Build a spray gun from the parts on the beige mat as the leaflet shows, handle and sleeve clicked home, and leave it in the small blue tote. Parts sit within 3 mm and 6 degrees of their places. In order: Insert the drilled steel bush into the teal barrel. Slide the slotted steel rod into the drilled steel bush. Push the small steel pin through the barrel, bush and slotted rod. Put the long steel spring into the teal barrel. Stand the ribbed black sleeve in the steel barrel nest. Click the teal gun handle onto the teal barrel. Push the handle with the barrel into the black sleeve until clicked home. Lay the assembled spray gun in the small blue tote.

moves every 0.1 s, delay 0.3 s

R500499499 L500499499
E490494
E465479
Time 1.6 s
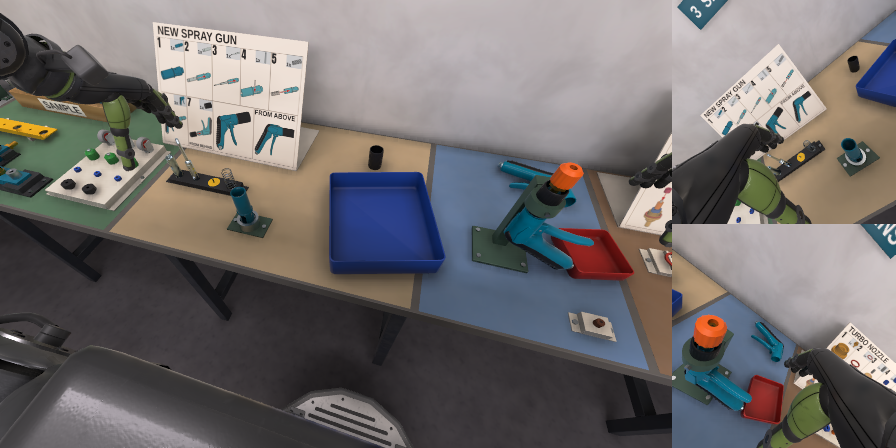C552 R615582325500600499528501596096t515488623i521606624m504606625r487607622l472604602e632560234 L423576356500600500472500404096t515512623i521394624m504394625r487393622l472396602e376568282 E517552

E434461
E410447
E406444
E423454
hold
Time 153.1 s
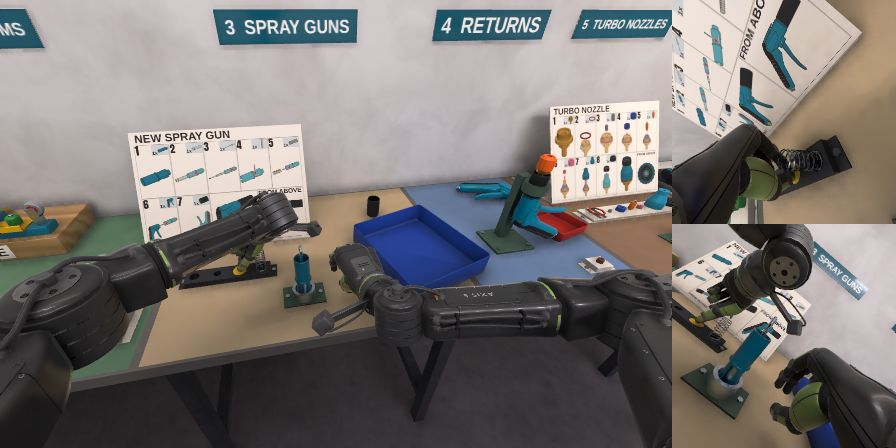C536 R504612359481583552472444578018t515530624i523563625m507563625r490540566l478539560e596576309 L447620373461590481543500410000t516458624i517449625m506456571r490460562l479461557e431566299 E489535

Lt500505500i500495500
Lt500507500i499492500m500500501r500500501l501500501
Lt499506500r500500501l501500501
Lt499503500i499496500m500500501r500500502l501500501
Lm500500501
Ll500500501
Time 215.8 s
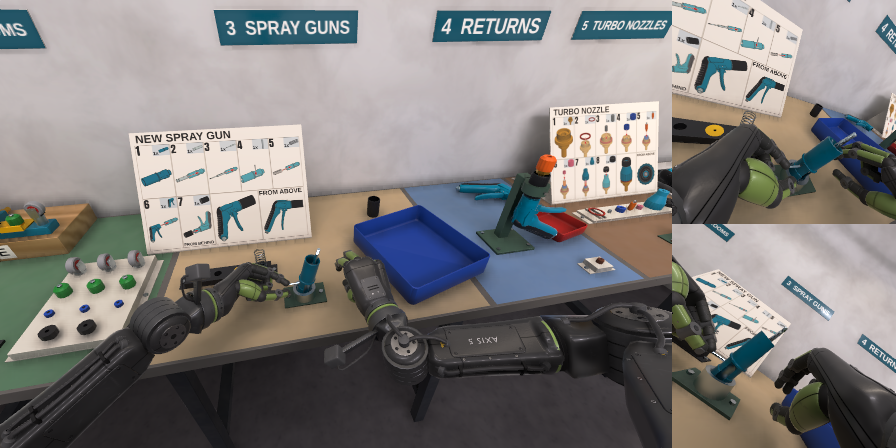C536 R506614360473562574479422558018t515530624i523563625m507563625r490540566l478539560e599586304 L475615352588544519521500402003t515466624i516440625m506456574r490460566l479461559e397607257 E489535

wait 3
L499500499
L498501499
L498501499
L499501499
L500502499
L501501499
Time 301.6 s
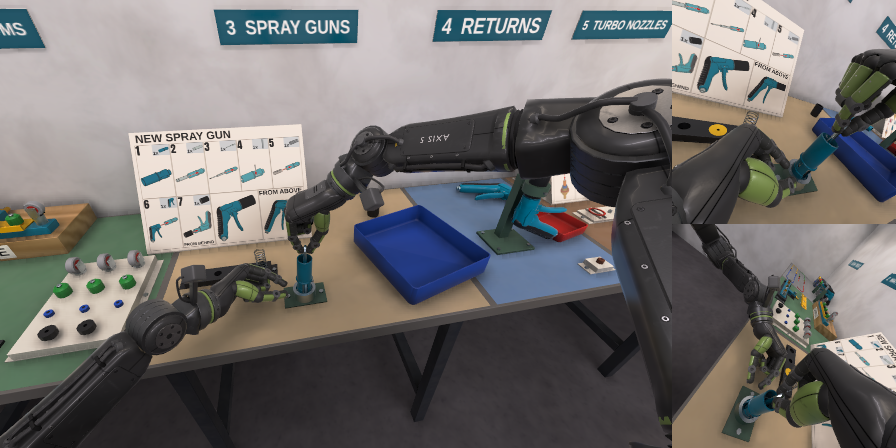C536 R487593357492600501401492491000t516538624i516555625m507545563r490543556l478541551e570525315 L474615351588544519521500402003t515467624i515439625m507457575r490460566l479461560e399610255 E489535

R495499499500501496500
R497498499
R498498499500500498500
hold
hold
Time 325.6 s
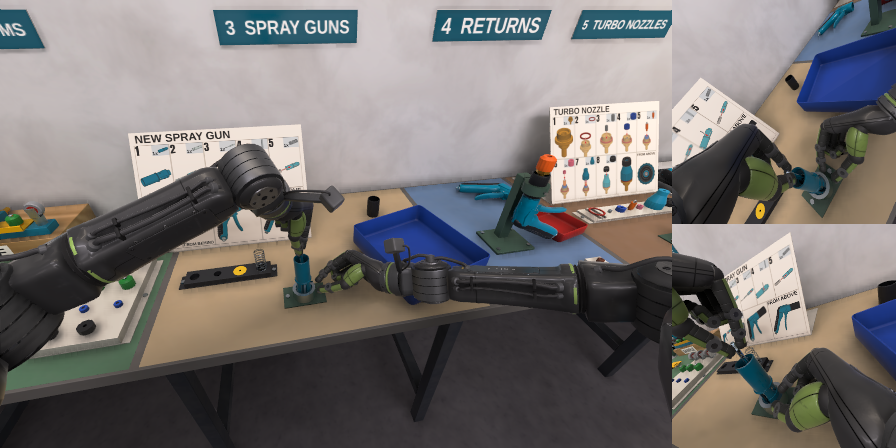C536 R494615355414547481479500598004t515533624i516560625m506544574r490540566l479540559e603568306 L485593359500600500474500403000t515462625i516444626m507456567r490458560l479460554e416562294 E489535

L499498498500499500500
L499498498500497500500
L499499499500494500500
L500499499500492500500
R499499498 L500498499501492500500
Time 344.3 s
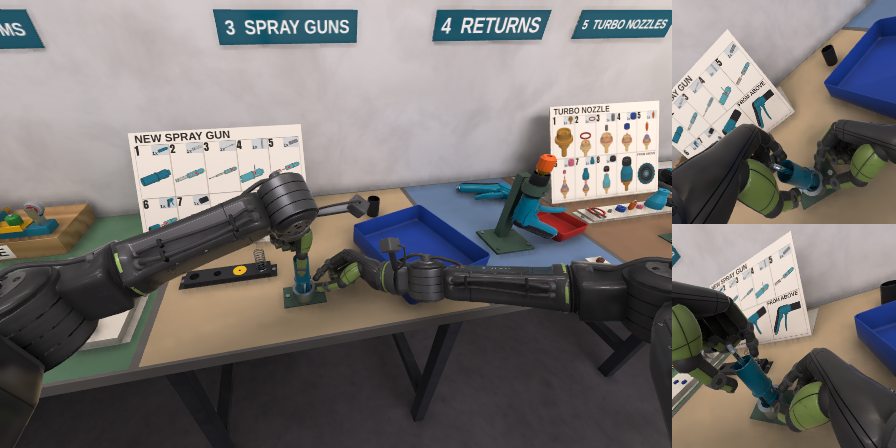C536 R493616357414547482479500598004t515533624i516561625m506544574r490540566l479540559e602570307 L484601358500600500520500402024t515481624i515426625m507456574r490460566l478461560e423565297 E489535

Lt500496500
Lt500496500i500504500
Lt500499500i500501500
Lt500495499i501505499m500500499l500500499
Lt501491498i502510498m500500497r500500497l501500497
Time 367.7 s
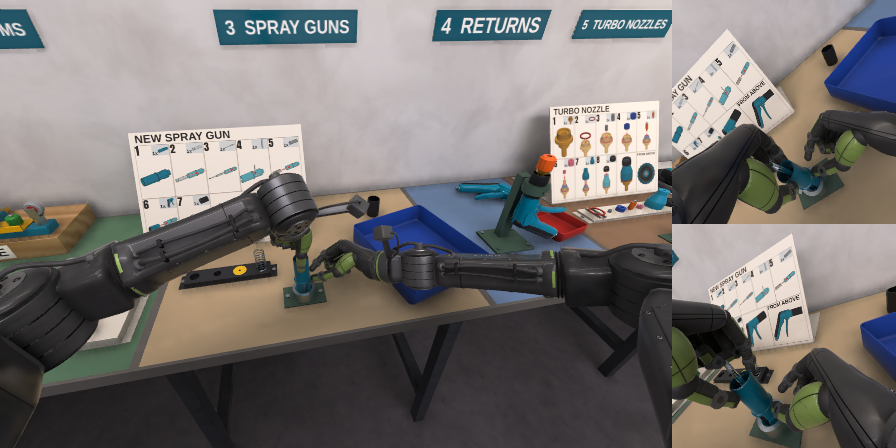C536 R490614362414547482479500598005t515533625i516561625m506544574r490540566l479540559e598566310 L484601358500600500520500402014t515473624i515432625m507455563r490457556l478458551e423565297 E489535

hold
R499499499t500500501
hold
hold
hold
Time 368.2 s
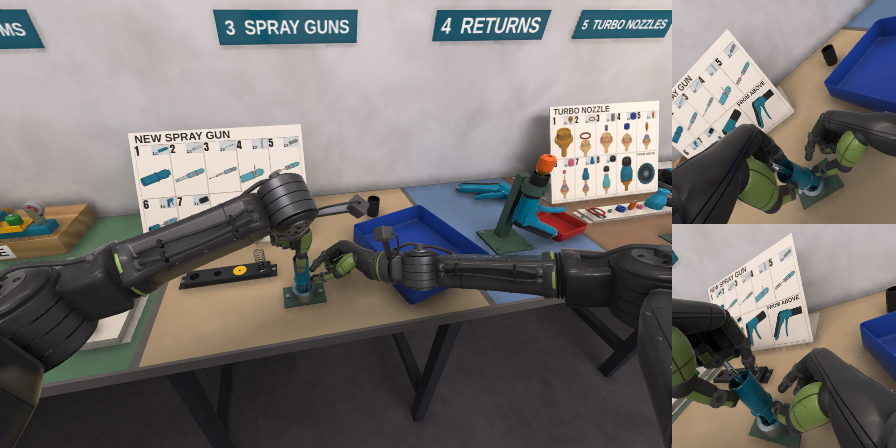C536 R491614362414547482479500598004t515533624i516561625m506544574r490540566l479540559e598567310 L484601358500600500520500402014t515473624i515432625m507455563r490457556l478458551e423565297 E489535

hold
hold
hold
hold
hold
R499500499
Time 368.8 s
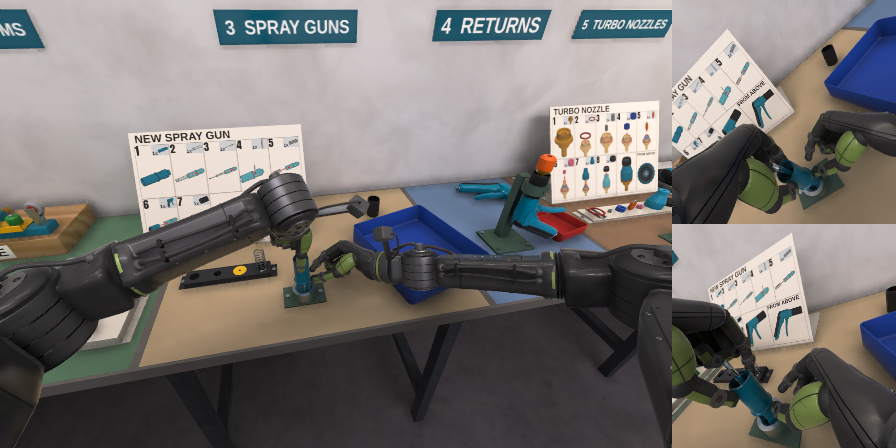C536 R490614362414547482479500598004t515533625i516561625m506544574r490540566l479540559e598567310 L484601358500600500520500402014t515473624i515432625m507455563r490457556l478458551e423565297 E489535

hold
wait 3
R499500499
hold
hold
hold
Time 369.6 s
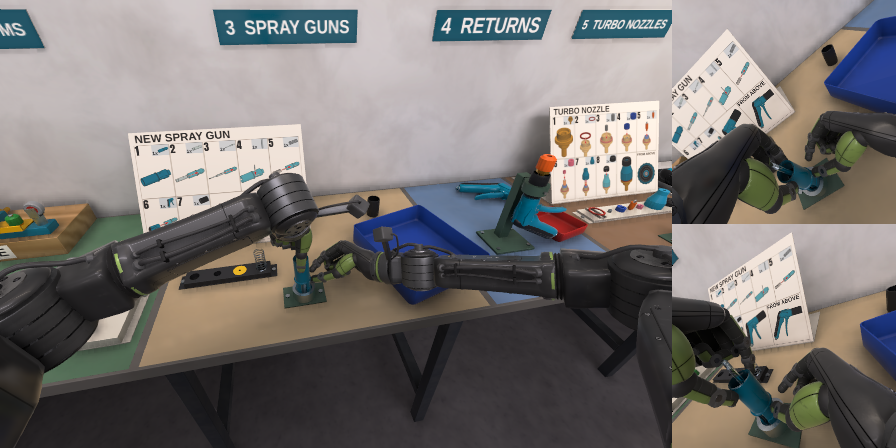C536 R490614362414547482479500598004t515533625i516561625m506544574r490540566l479540559e598567310 L484601358500600500520500402014t515473624i515432625m507455563r490457556l478458551e423565297 E489535

hold
Rt500500499
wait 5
R500500500t500500501
hold
R499500499
hold
hold
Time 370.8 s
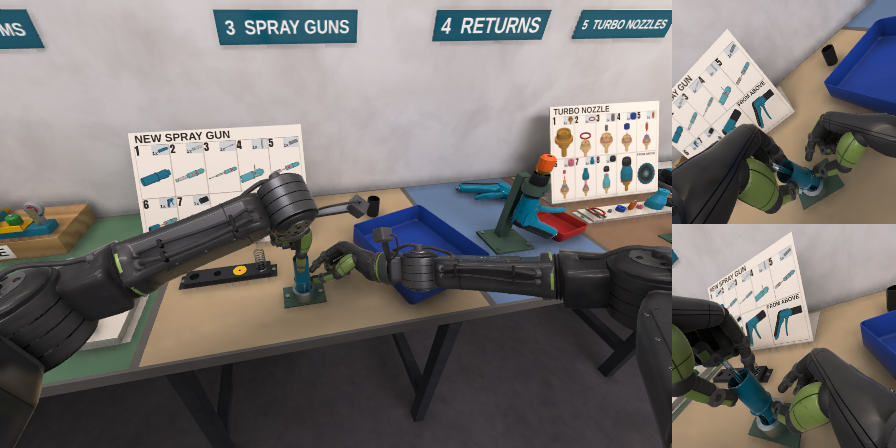C536 R490615362414547482480500598005t515532624i516561625m506544574r490540566l479540559e598568310 L484601358500600500520500402014t515473624i515432625m507455563r490457556l478458551e423565297 E489535

R499500499
hold
hold
R498499498
Rt500501499
hold
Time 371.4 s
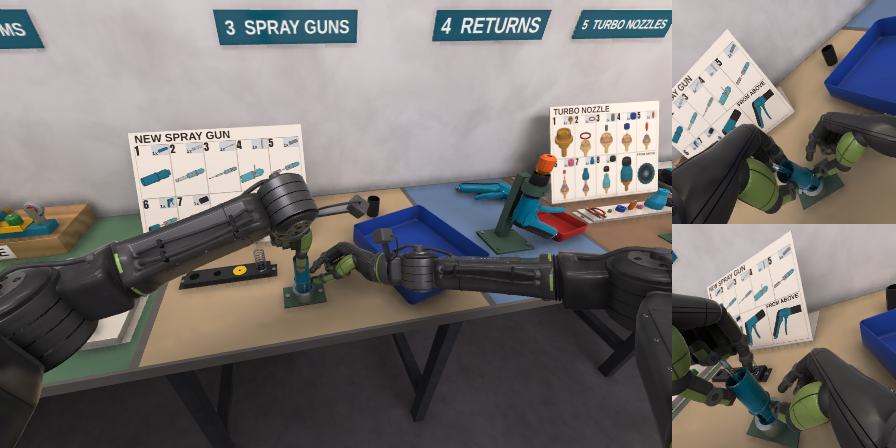C536 R490615362414547482479500598005t515533625i516561625m506544574r490540566l479540559e598568310 L484601358500600500520500402014t515473624i515432625m507455563r490457556l478458551e423565297 E489535

hold
Rt501500500
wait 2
R499499499
R501499499
R503499499
R505498499
R506498495
R505498490
R504499488
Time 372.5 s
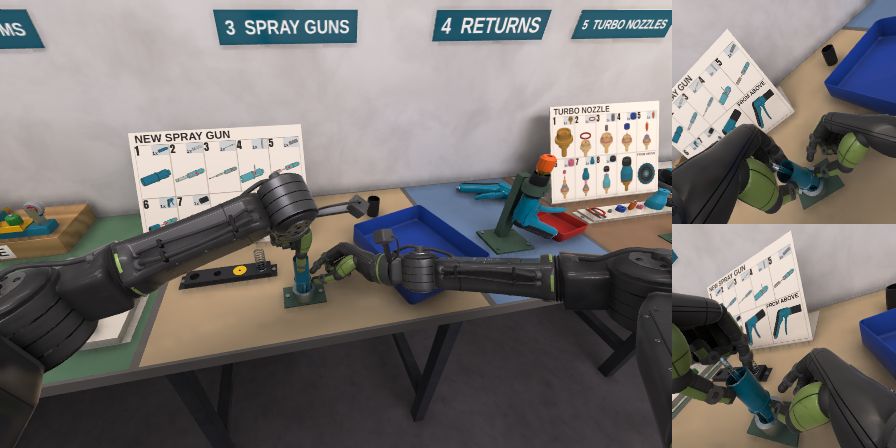C536 R491615362414547482479500598004t515533624i516561625m506544574r490540566l479540559e599568310 L484601358500600500520500402014t515473624i515432625m507455563r490457556l478458551e423565297 E489535

R503499488
R502499490
R501499494
R500499497
hold
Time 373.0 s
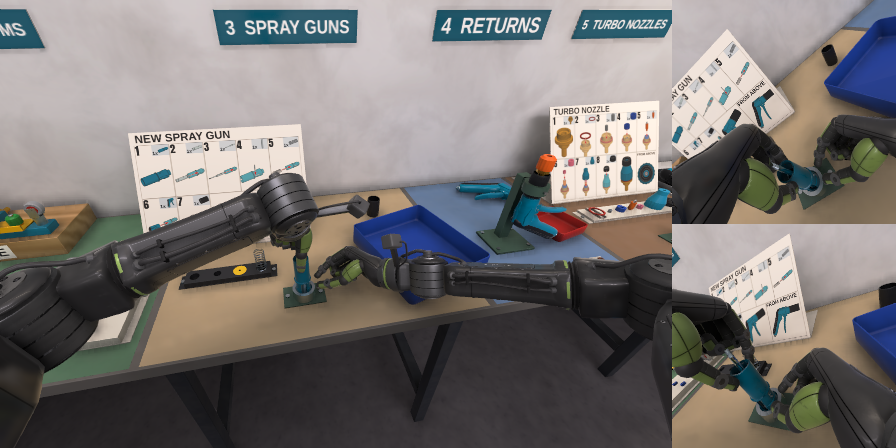C536 R494615357414547482480500598004t515533624i516561625m506544574r490540566l479540559e603569306 L484601358500600500520500402014t515473624i515432625m507455563r490457556l478458551e423565297 E489535

hold
R499499499
R498500498
R496500498
R495501497
R495501498
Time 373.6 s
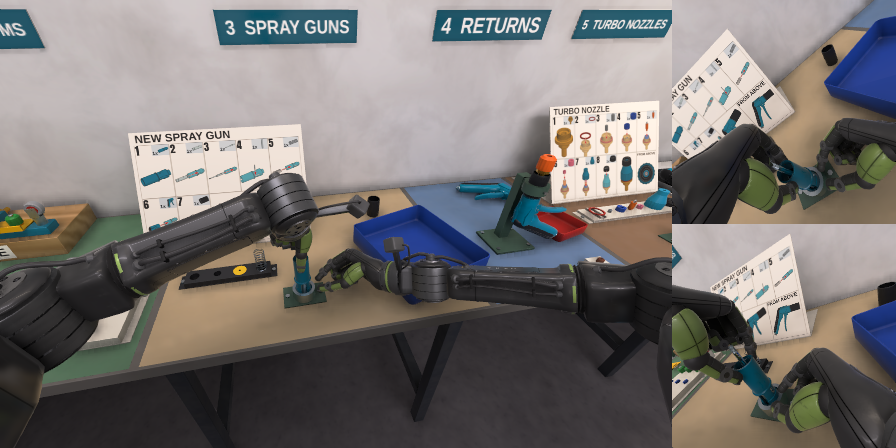C536 R494615356414547482480500598004t515533624i516561625m506544574r490540566l479540559e603569306 L484601358500600500520500402014t515473624i515432625m507455563r490457556l478458551e423565297 E489535

R496500498
R497499498
R498499498
hold
R498499499
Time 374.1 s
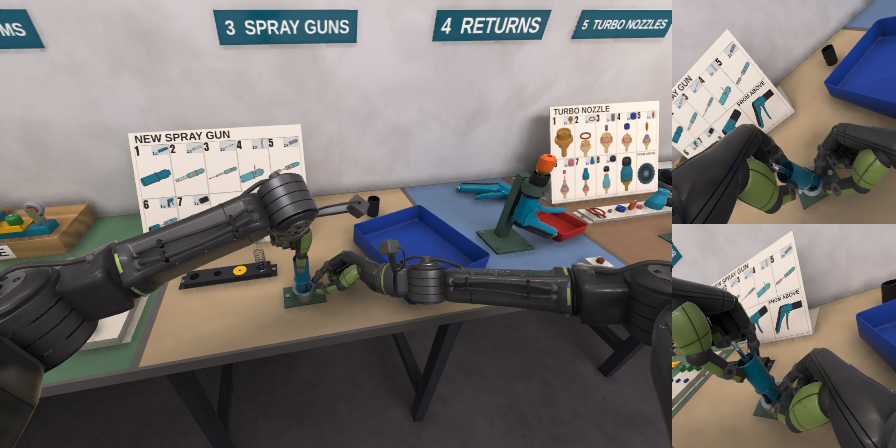C536 R492616355414547482479500598004t515533624i516561625m506544574r490540566l479540559e602571307 L484601358500600500520500402014t515473624i515432625m507455563r490457556l478458551e423565297 E489535

Lt502490498i502512497
hold
R499499499
hold
hold
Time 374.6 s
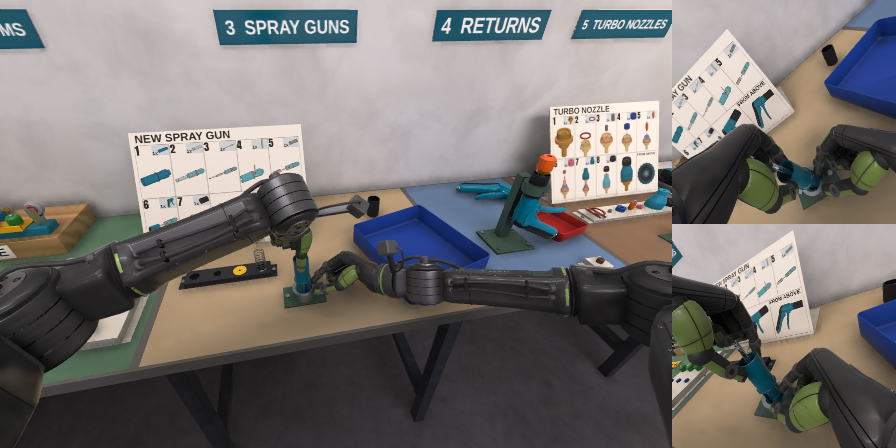C536 R492616355414547482480500598004t515533624i516560625m506544574r490540566l479540559e602571307 L484601358500600500520500402014t515473624i515433625m507455563r490457556l478458551e423565297 E489535

R501499499
R503499500
R505499500
R505499500
hold
R500498499
hold
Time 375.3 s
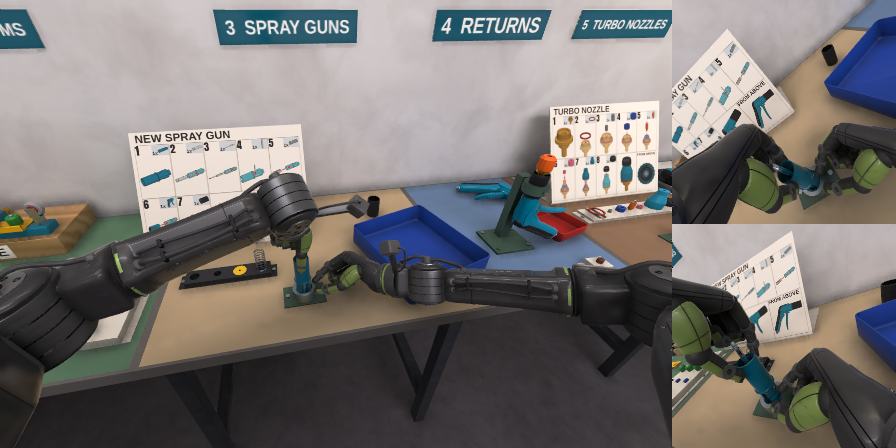C536 R493616356414547482480500598004t515533624i516560625m506544574r490540566l479540559e603570306 L484601358500600500520500402014t515474624i515433625m507455563r490457556l478458551e423565297 E489535

hold
Lt500491498i501509498
Lt500497499i500503499
Lt500501500i500499500
Lt500503500i500497500
Lt500504500i500496500
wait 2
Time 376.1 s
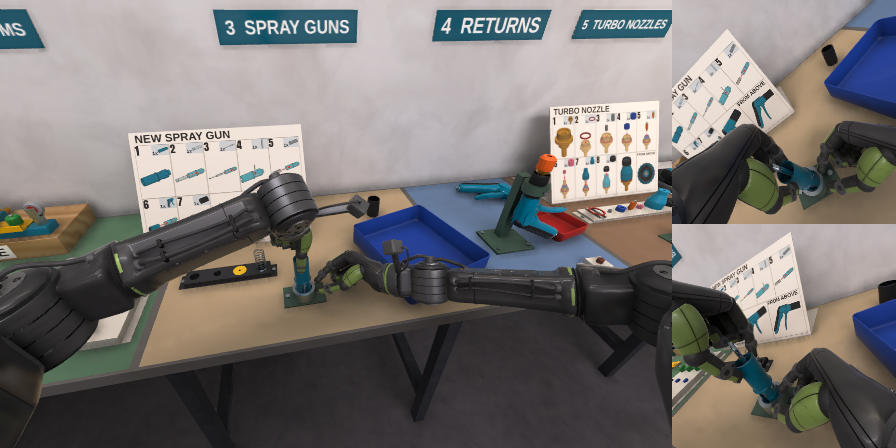C536 R494616356414547482480500598004t515533624i516560625m506544574r490540566l479540559e603570306 L484602358500600500520500402016t515475624i515432625m507455563r490457556l478458551e423565297 E489535

R500499499
Lt500501500m500500501
Lm500501505r500502504l500501501
Li500499500m500501506r500501504l501502505
Lm500500506r500501503
Lm500500504r500500502
Lr500500502l500500502
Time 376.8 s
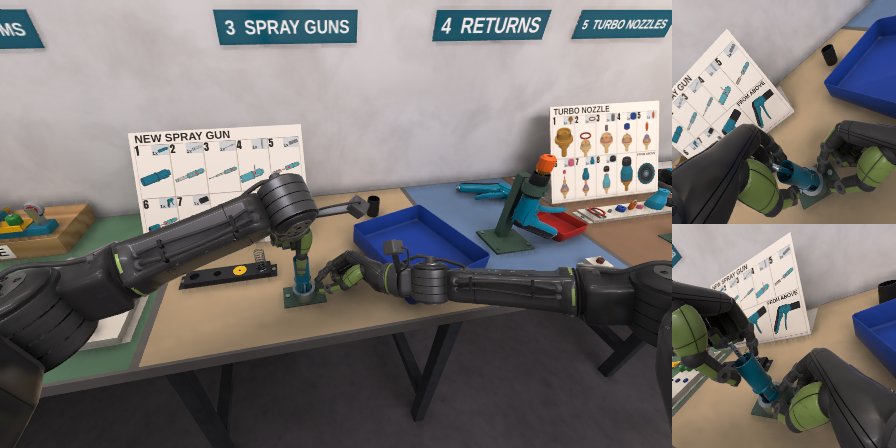C536 R494616356414547482479500598004t515533624i516560625m506544574r490540566l479540559e603570306 L484602358500600500520500402021t515479624i515428625m507456566r490458558l478459552e423565297 E489535

R502498500 L499497499r500500502
R505497500 L499494499m499500502r500501503l500500502
R508496501502501498500 L500490498m499500503r500501503
R510495501504501495500 L500488498t500494500i500505500m500500503r500501504l500501503
R508494500507502491500 L499488498t500489500i500511500m500500502
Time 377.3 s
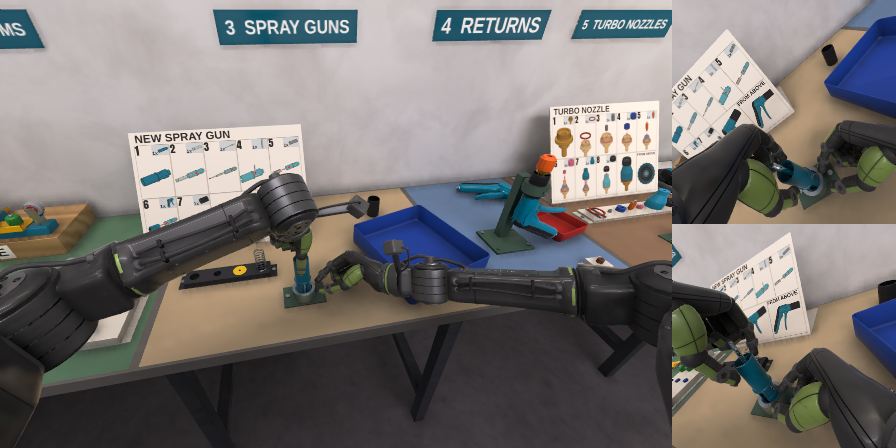C536 R495616356414547482480500598004t515533624i516560625m506544574r490540566l479540559e604569306 L484601358500600500520500402022t515479624i515427625m507456571r490459562l478460557e423565297 E489535

R505494499510502489500e501485501 L499490499500502500500t500492500i500509500
R503495498512503488500e499487502 L499492499500503500500t501496499i501504499r500500499l501500500
R502496499512503487500e497489503 L499493499500503500500t500497500i500503500r499500500
R501496499511503487500e496489504 L499494499500503500500t500499500i500503500
R501496498512503486500e494490505 L499494499501503500500t501495499i501507499m500500498r500500498l500500498
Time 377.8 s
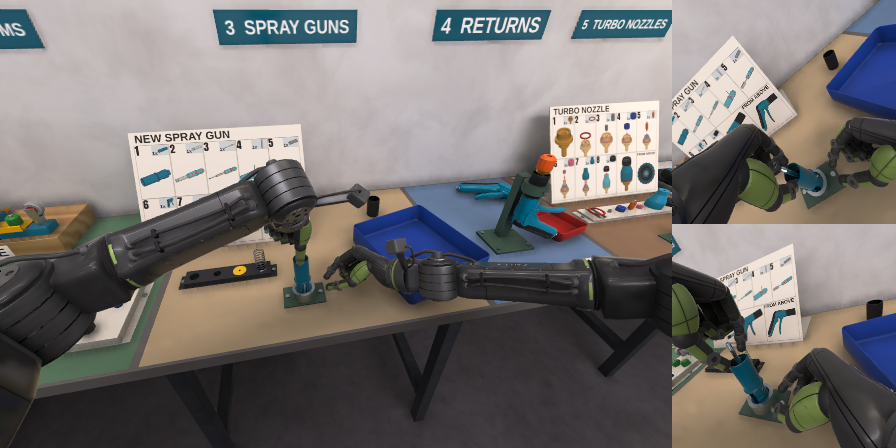C536 R499614357420560491482490598004t515533624i516560625m506544574r490540566l479540559e606563305 L484596358500600500518500402009t515470624i515436625m506457574r490460566l478461560e423562297 E489535

R501497497512503486500e494492505 L499496499t500499500i500501500m500500501r501500500l500500501
R500496498513503486500 L500496499500501500500t500497499i500502499m500499500l500499500
R500497498513503486500 L500498499t499503501i499497501m500500501r500500501l500500501
R500497498513503486500e489491508 Lt500498500i500503500
R500497498512503486500 Lt500494498i501506498m500500497r499500498l500500498
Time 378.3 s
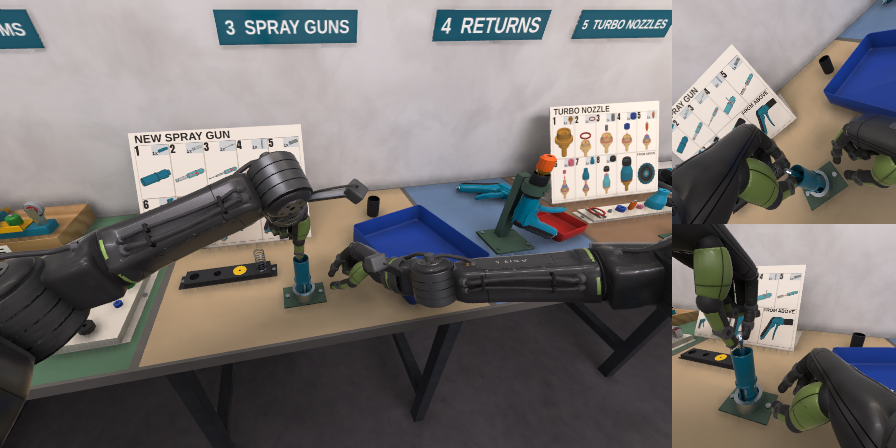C536 R501614357437577511483473595004t515533624i516560625m506544574r490540566l479540559e603558307 L484594358500600500514500401003t516467624i516440625m506457574r490460565l479461559e422561297 E489535

R499496498512503486500 Lt500500501i500499500m500500501r500500501l501500500
R499497498512504486500 Lt500503501m500500501r500500501
R500498498512504486500 Li499495502l500500501
R500498497512503487500
R500498498511503488500
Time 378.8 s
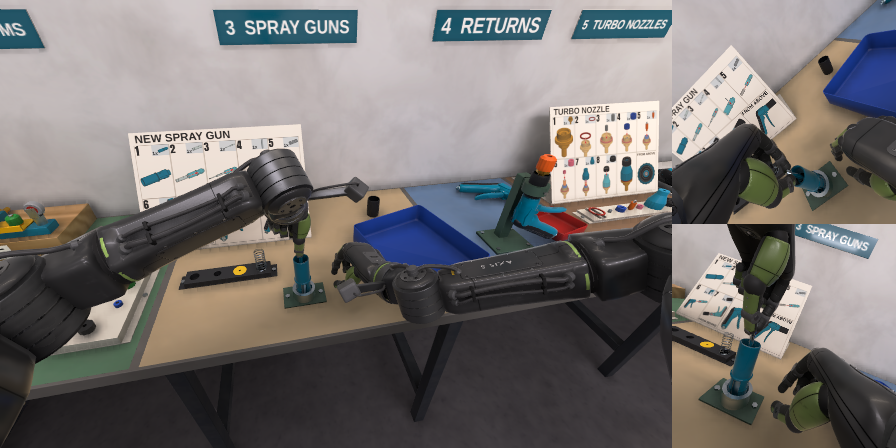C536 R502613358460585533479456587004t515533624i516560625m506544574r490540566l479540559e597555312 L484594358500600500514500401001t515465624i516442624m506456574r490460566l479461559e423561297 E489535

R499498499509502490500
R499499499506501494500e490498505
hold
hold
R500499498500500499500
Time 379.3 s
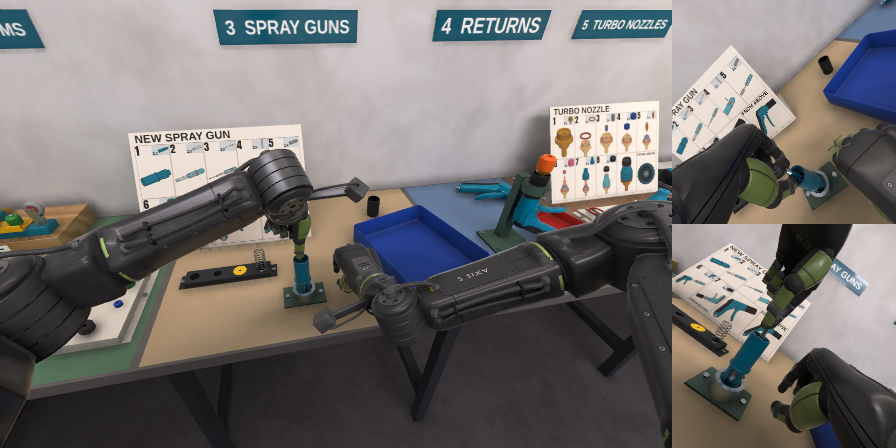C536 R503612358480583552472445578004t515533624i516560625m506544574r490540566l479540559e590554315 L484594358500600500514500401005t515468624i515438626m506456574r490460566l479461560e423561297 E489535

hold
R499499499500500500500
hold
hold
hold
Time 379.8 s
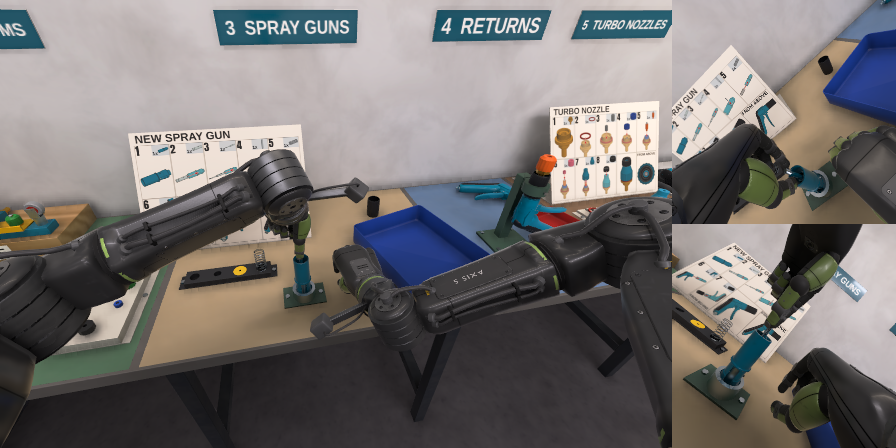C536 R503613358481583553472444578004t515533624i516560625m506544574r490540566l479540559e589554316 L484594358500600500514500401005t515468624i515438626m506456574r490460566l479461560e423561297 E489535

L500498499
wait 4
L500499499
hold
hold
hold
Lt500495500i501507500
hold
Lt500495500i501508500
Lt500495500i501507499
